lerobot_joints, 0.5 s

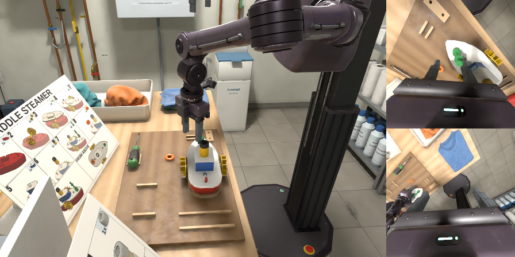R joints 164 28 -130 111 -73 58 -170, 395 -151 437, 0 0 -100, -53 -85 0, 110. L joints 102 41 -117 107 -69 3 11, 448 179 110, 0 0 -100, -59 80 0, 52. Torso joints 755. Base. Camera 498 950 615, -6 -84 -53, -100 7 0
{"right_j1.pos": 163.8, "right_j2.pos": 28.4, "right_j3.pos": -129.8, "right_j4.pos": 111.5, "right_j5.pos": -73.4, "right_j6.pos": 58.1, "right_j7.pos": -169.5, "right_grip.pos": 100, "left_j1.pos": 101.6, "left_j2.pos": 41.1, "left_j3.pos": -116.7, "left_j4.pos": 107.2, "left_j5.pos": -69.1, "left_j6.pos": 2.9, "left_j7.pos": 11.0, "left_grip.pos": 48, "t1.pos": 754.8, "forward.pos": 0.0, "left.pos": 0.0, "turn_left.pos": 0.0}

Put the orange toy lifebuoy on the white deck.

{"right_j1.pos": 163.9, "right_j2.pos": 28.5, "right_j3.pos": -129.6, "right_j4.pos": 111.8, "right_j5.pos": -73.4, "right_j6.pos": 58.0, "right_j7.pos": -169.3, "right_grip.pos": 100, "left_j1.pos": 96.3, "left_j2.pos": 33.0, "left_j3.pos": -119.4, "left_j4.pos": 87.3, "left_j5.pos": -63.9, "left_j6.pos": 6.4, "left_j7.pos": 1.2, "left_grip.pos": 48, "t1.pos": 755.3, "forward.pos": 0.0, "left.pos": 0.0, "turn_left.pos": 0.0}
